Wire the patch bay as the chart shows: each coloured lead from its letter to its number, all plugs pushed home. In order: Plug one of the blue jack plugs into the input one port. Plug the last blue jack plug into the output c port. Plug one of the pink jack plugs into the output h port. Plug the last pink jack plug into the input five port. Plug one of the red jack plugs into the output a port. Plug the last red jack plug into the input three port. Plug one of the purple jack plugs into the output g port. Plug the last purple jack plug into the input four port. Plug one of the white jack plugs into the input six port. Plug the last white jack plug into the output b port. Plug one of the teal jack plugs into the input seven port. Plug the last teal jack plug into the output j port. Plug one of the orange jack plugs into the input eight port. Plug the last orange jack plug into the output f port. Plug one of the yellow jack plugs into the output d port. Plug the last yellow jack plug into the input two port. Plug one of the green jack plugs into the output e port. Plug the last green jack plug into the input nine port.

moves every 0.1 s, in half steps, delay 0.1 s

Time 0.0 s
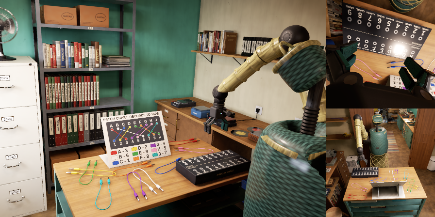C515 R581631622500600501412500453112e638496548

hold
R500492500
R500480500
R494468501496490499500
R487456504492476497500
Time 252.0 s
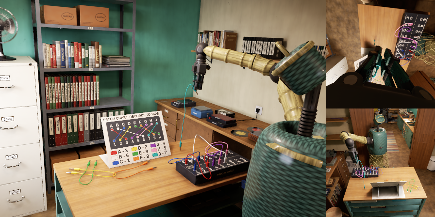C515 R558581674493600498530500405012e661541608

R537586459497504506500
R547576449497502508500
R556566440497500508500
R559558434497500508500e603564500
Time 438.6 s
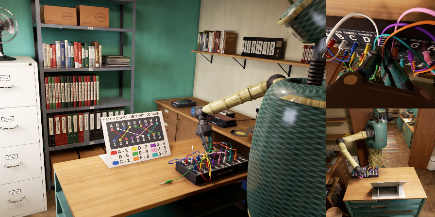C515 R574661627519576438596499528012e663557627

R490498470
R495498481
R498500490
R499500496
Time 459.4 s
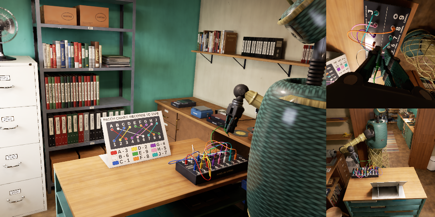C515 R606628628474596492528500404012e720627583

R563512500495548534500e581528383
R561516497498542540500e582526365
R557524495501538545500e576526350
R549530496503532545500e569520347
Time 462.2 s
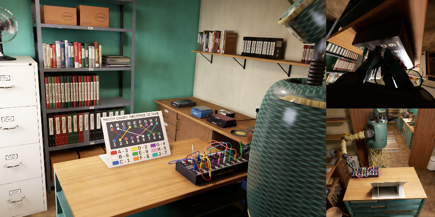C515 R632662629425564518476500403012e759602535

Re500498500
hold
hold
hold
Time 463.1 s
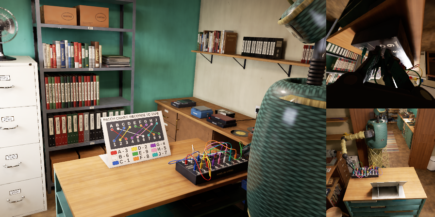C515 R632663629425564518476500403012e759602536

R500504500
R500506498
R498506498
R498506500
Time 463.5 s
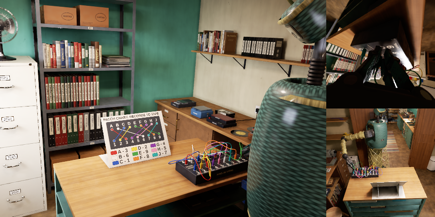C515 R632664629425564518476500403012e759603536

R500502500
hold
hold
R500498500501500496500
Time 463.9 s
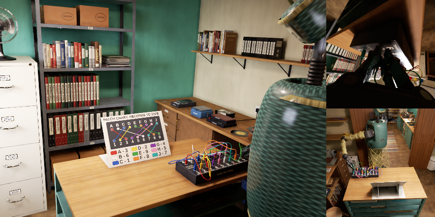C515 R632664629425564518476500403012e759603536

R502498498496500485500
R502498498494500475500
R502500498493500469500e494424562
R504502499491500464500
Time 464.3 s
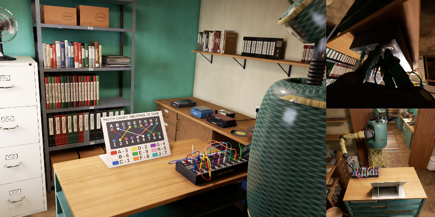C515 R632664629436575516476500403012e758590545

R506502499491500464500
R504504499491500464500e478454563
R505504497489500464500
R505506497490500462500
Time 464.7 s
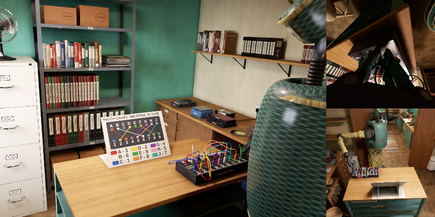C515 R632664629456589511476501403013e754580559

R504506499490500462500
R504508499489500464500
R506510499491500468500
R506514499492500474500
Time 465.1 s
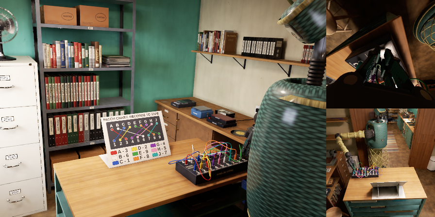C515 R631663629478597506476501403012e747574572

R507520497495500483500
R509524497
R509528497
R509530497
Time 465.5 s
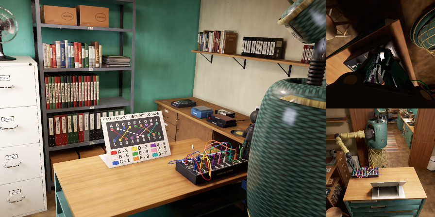C515 R631664629482598505476501403012e745573575

R500500502500500500500
hold
hold
hold
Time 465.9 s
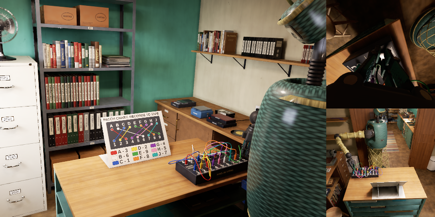C515 R631665629482598504477500403012e744573575

hold
hold
R502494500
R502496500502500502500
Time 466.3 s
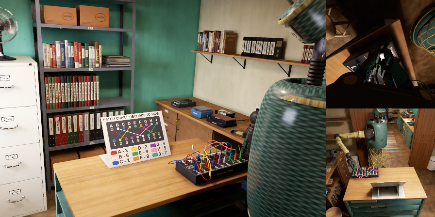C515 R631665629482598505476501403012e744573575

R502498500501500504500
R502500500501500506500
R500504500501502506500
R500508500501502504500
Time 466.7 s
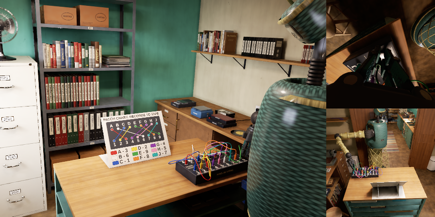C515 R631665629479598506476500403012e746574573

R500512500
R500514500
R500516500
R500516500
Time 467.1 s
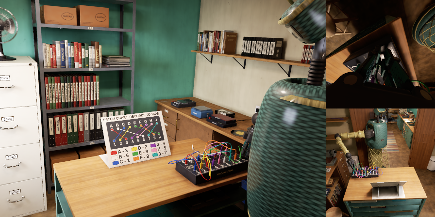C515 R631666629478597506476501403012e746574573

R500516500
hold
hold
R500500500500500500500
hold
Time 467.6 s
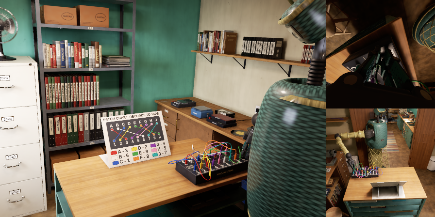C515 R631667629477597506476501403012e746574573

hold
hold
R500498498
hold
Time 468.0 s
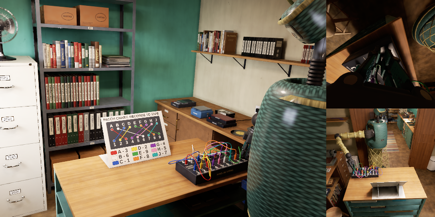C515 R631667629477597506476501403012e746574573

hold
hold
R500498498500500500511
hold
hold
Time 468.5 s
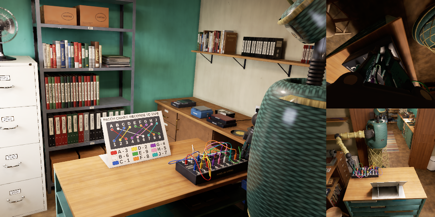C515 R631667629477597506476501403024e746574573

R498500500
hold
R502494500
R506484499500500498500
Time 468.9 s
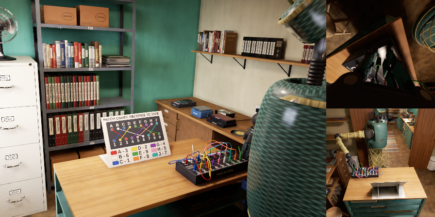C515 R631667629477597506476501403023e746574572

R513460496
R517432495
R522408491498500498500
R528396486499498496500
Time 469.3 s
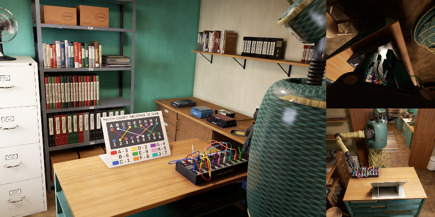C515 R635656629478597506476501403024e750573566

R539392484497498493500
R547396483497500491521
R560402481496500487500e523490457
R568412476494500485500e521490459
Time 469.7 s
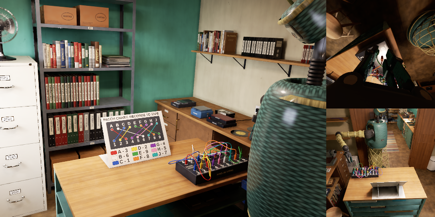C515 R644632625483598505476501403024e756571556

R568426476495500483500
R566438478497500483500
R556452480496500485500
R545466483496500489500
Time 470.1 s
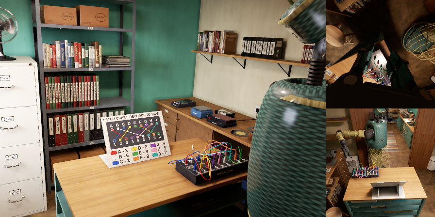C515 R659617621495600503476501403045e759567547

R532478489495500491500
R517488495
R507494497
hold
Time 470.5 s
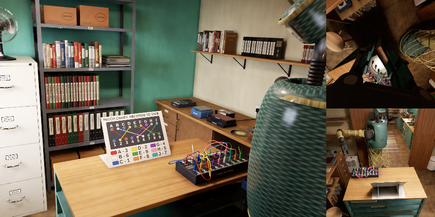C515 R665612619499600501476500403044e760565544

hold
hold
hold
hold
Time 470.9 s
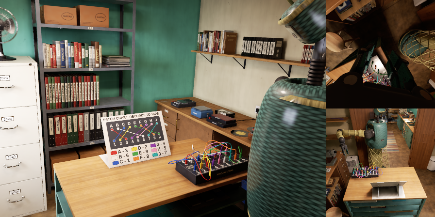C515 R666612618500600500476500403044e760565544

hold
hold
hold
hold
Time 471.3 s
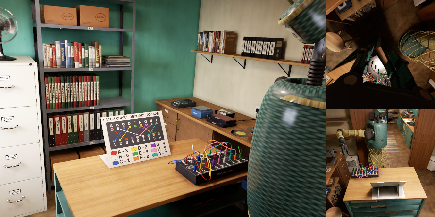C515 R666612618500600500476500403044e760565544

done
